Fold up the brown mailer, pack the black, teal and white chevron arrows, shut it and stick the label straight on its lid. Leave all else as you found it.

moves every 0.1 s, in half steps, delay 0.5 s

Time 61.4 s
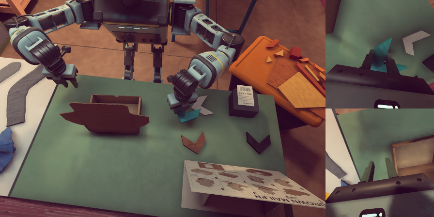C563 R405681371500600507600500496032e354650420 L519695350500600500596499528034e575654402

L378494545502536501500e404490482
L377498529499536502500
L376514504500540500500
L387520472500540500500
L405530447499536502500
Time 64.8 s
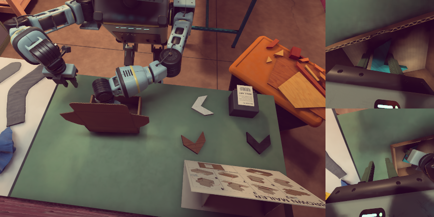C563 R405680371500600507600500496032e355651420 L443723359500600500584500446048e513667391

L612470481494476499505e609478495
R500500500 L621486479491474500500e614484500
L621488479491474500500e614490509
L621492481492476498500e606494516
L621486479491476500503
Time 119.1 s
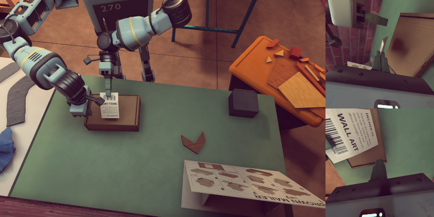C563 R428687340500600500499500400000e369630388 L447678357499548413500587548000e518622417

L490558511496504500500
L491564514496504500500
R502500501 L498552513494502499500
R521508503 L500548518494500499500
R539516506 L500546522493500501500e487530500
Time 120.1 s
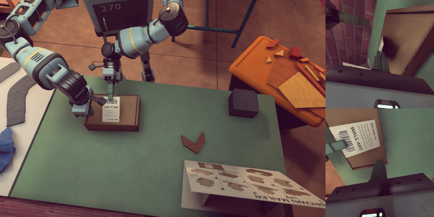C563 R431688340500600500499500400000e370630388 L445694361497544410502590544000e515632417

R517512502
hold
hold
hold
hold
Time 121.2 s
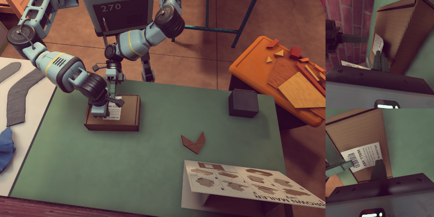C563 R444694342500600500497500400000e381634386 L446701365497541409502591541000e512635417

hold
hold
R500508500 L499500502500500500510
R500506500 L499498506
L499496533
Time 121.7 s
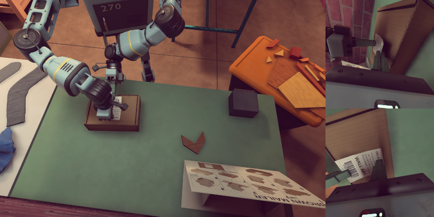C563 R447703343501600499497500400000e384638386 L446701365497540409501591540000e512635417

L501492558
L502494559
L502498541500500500508e496496500
L501506521e491496500
L500510504500500500516e491500500
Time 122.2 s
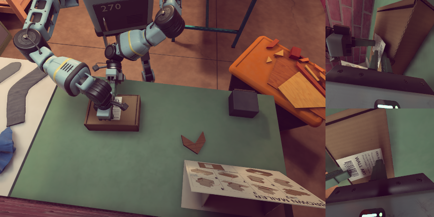C563 R447703343500600500497500400000e384638386 L446701366497541409501591541010e512635417

L502512492e494502499
R499506502 L500512487e494502499
R500506509 L500508482
R499506520 L500504482
R500508538 L501502489
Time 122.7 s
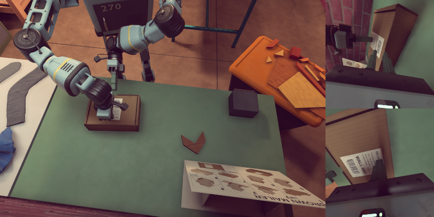C563 R447703343500600500497500400000e384638386 L446700378497541409501591541018e511635417

R501508549
R501508558
R501508558
R501508558
R501508558
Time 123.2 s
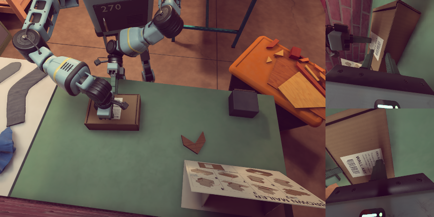C563 R447703345501600499497499400000e382638386 L446702375497541409501591541034e510635417

R500508555
R501508549
R500508531
R499508515
hold
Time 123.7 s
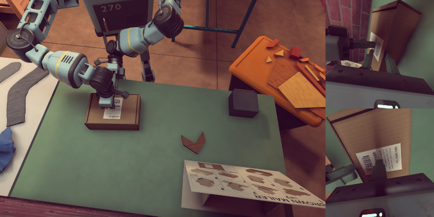C563 R447704358501600498497498400000e376639387 L446703375497541409501591541034e510635417

hold
R500494504 L517476511498500499506
R498478504504500502520 L533450523498500499516
R489456499 L549440524
R479446498500500500540e476466504 L557442516500498500509
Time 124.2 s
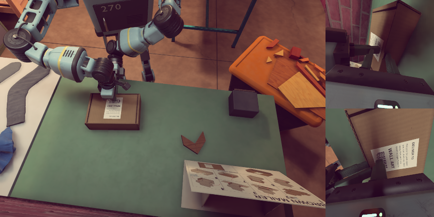C563 R447704367500600498497498400000e374639387 L446702375497541409501591541034e510635417

R474442499 L562442510
R473440500502500501531 L558446508
R473442500502500501500 L537468507
R476446499
R482468500
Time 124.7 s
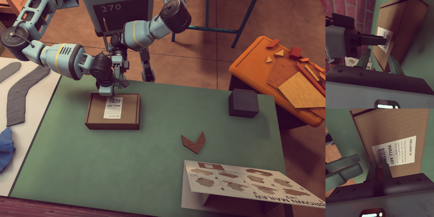C563 R446698367500600500497500400021e373637387 L454693379497540409501591540057e517628417

hold
hold
hold
hold
R500500500
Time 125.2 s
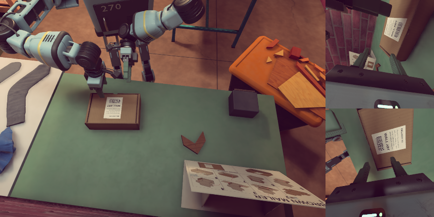C563 R439683367500600500497500400060e366629389 L464683380497540409501592540060e529619419

hold
hold
hold
hold
hold
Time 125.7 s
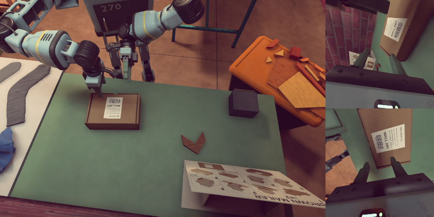C563 R438682367500600500497500400060e365628389 L464684380498540409501592540060e529619419

hold
hold
hold
hold
hold
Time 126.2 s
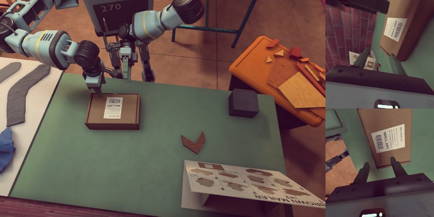C563 R438682367500600500497500400060e365628389 L463684380498540409501592540060e529619419

done
